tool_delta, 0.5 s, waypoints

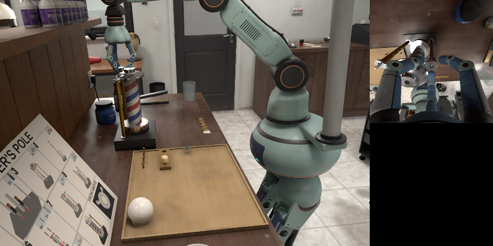R -250 213 1078, -1 100 0, 47 0 88, 35, tips 0 -25 146, 22 13 147, -21 13 147. Base. Camera 494, -1 39 92, 100 3 0

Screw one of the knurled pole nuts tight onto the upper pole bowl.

R500500501500500455501t500500500i500500500m500501500 B500500500
